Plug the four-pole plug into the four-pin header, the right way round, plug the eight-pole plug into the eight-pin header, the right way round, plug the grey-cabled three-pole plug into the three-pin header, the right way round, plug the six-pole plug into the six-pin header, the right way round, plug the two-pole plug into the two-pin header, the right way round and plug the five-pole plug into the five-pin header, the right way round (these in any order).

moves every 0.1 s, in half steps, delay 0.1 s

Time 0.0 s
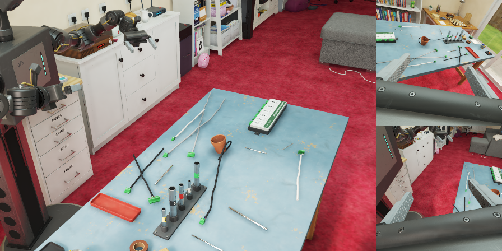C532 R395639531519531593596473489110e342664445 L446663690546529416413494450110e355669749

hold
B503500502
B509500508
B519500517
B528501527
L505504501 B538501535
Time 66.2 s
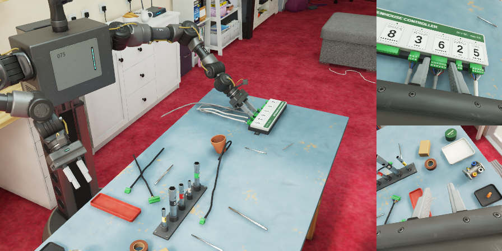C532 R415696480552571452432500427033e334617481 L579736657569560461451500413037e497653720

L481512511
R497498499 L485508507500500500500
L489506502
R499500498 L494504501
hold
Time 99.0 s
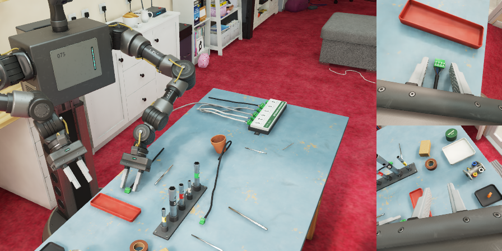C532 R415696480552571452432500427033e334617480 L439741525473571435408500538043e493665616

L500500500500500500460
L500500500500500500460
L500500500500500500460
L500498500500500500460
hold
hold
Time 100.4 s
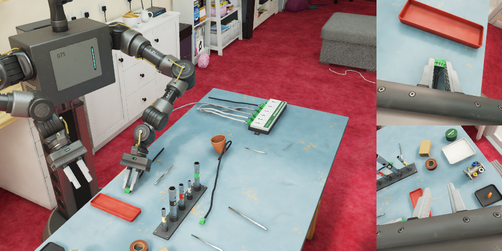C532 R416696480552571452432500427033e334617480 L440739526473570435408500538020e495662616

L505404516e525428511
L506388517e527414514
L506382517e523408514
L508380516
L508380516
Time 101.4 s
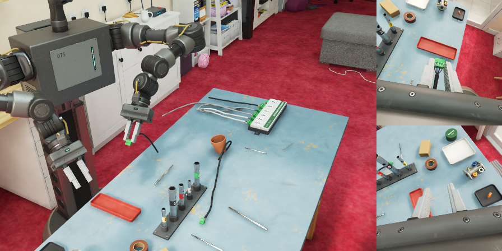C532 R415696480552571452432500427033e334617480 L446687537475570433406500535020e504621630

L570452581502482499500
L579472588501478502500
L583488590501476502500
L584498592500476500500
L584500592502476499500e513498618
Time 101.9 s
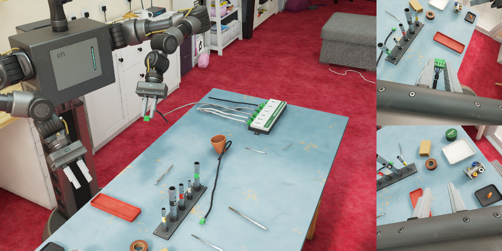C532 R416696480552571452432500427033e334617480 L464678557487570430402500518020e511617657

L585502594502476499500
L584500592502476499500
L584502592500476500500
L585500594500476500500
L582502593500476500500e477520621
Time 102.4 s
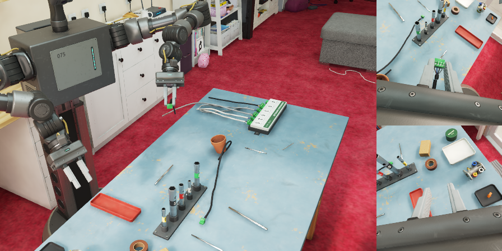C532 R415696480552571452432500427033e334618480 L484678580501570429400500498020e510620687

L584500592502476499500
L584500592502476499500
L585500594501474502500
L583500595500474500500
L583500595500476500500
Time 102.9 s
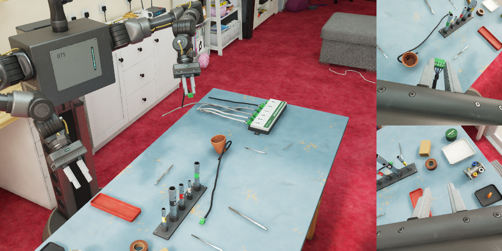C532 R415696480552571452432500427033e334618480 L504678602515570430402499478020e502628714

L582500593502476499500
L584500592502476499500
L584500592502476499500
L582500593500476500500
L583500595500474500500
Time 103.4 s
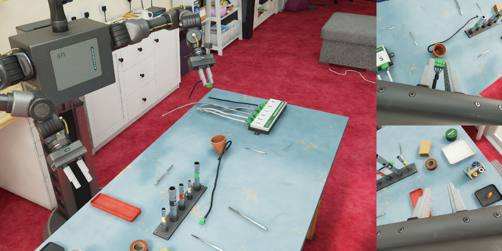C532 R415696480552571452432500427033e334618480 L524678625529570435409500459020e490636731

L583500595500474500500
L584500597502474499500
L583498595502476499500e471520525
L582498593500476500500e478518518
L583498595500474500500e484518512
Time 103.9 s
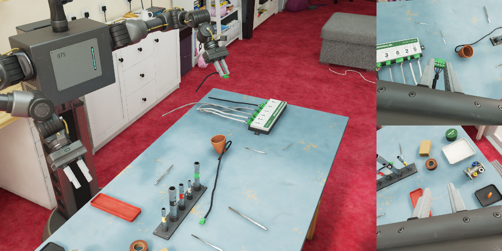C532 R415696480552571452432500427033e334618481 L544679649541570442419500442020e482641739

L584500597500474500500
L584500597502474499500
L583500595502476499500
L583500595502476499500
L583504595502474499500
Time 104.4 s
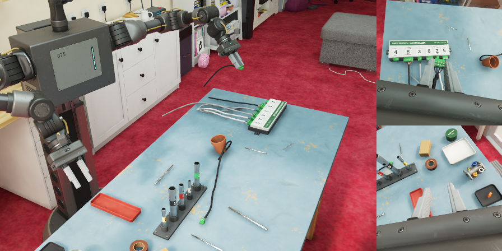C532 R415696480552571452432500427033e334618480 L564679672552571452432499426020e480642741

L582512593502474499500
L580530587502476499500
L576550576499480498500
L566576556499482498500
L553596538501486497500
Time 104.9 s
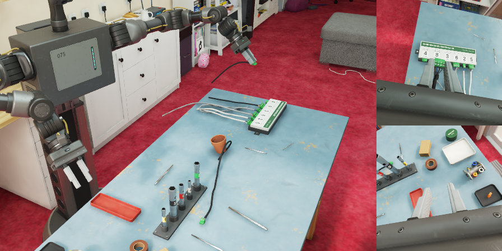C532 R415696480552571452432500427033e334617480 L583686693560570462447499415020e483640738

L536612518502492499500
L524618504
L516618492
L514620489
L513620487
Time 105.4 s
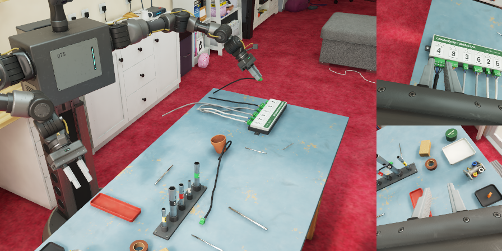C532 R415696480552571452432500427033e334617480 L591713697562571466452500413020e491641731

L512616488
L511596487
L511572487
L514542485
L518518484
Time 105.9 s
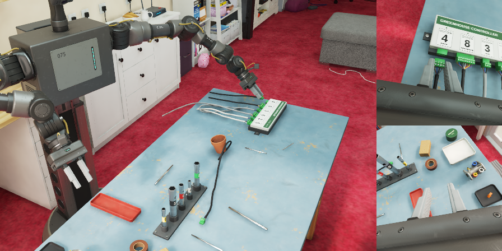C532 R416696480552571452432500427033e334617480 L594735695562571465451500413020e499650718

hold
L506500494
hold
hold
hold
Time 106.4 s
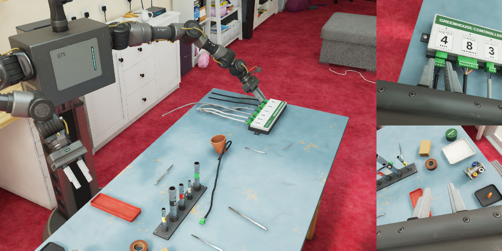C532 R416696480552571452432500427033e334617480 L597737693562570465451500413020e500651715

L499500498
L501500497
L502500496
L504500495
L507500496
L509500495
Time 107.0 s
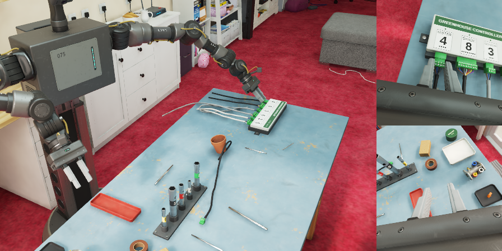C532 R415696480552571452432500427033e334617480 L597737692562570465451500413020e501651715

L512502493
L517502490498500497500
L522504487
L526504485499500494500
R504502500 L525506487
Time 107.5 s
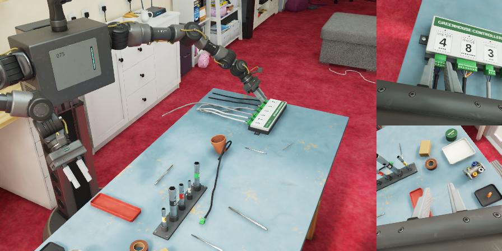C532 R415696480552570452432500427033e334617480 L598737692562570465451500413020e502653712

L520504490
L508504498499498498500
L498502501500498500500
L497502502
hold
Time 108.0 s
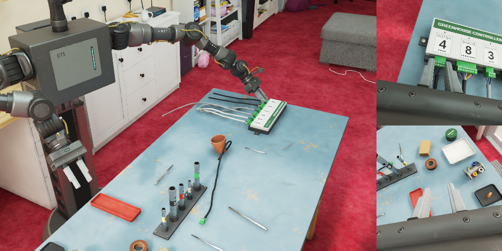C532 R416696480552571452432500427033e334618480 L599736691563570466452500412020e502652713

L497502499
R500500500 L497502499
L497502502
hold
L495502503
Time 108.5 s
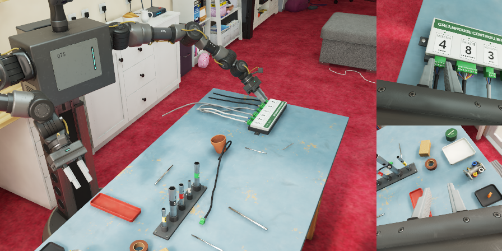C532 R416696480552571452432500427033e334618480 L599736691563569465452500412020e501652713

hold
hold
L495502503501500502510
L495502503501500502508
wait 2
L497494499
L492480502
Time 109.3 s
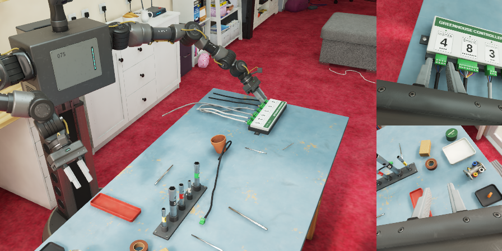C532 R416696480552571452432500427033e335618480 L598737692563570466452500412028e501652714

R499500498 L485462507501500502504
L477438516
L470422516500500500511
L469410519
L470408516500502500507
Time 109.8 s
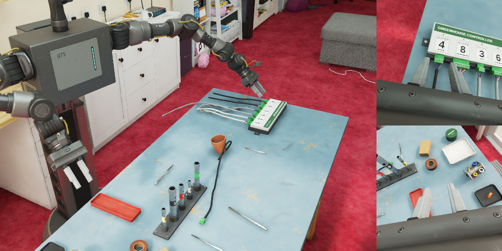C532 R416696480552571452432500427033e334618480 L593724694563570466452500412041e493643727

L473414514
L477422512500502500503
L485440509500500500500
L488458507
L495478503
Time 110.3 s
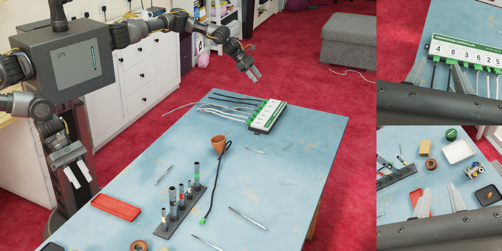C532 R415696480552571452432500427033e334618480 L588706697563570466452501413051e485641737

hold
hold
L500500500
hold
hold
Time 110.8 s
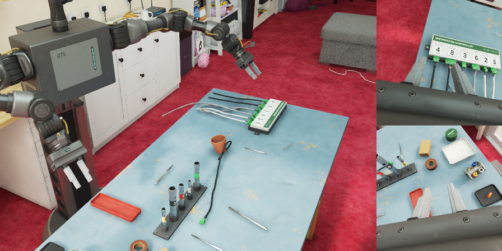C532 R416696480552571452432500427033e334618480 L587704698563570466452500413051e485641737

hold
hold
hold
hold
hold
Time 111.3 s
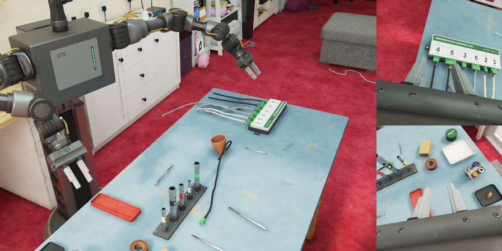C532 R416696480552571452432500427033e334618480 L587704698563570466452500413051e485641737

hold
hold
hold
hold
hold
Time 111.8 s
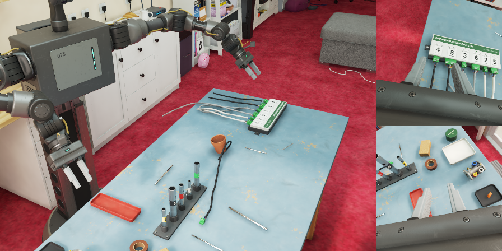C532 R416696480552571452432500427033e334618480 L587704698563570466452500413051e485641737

done
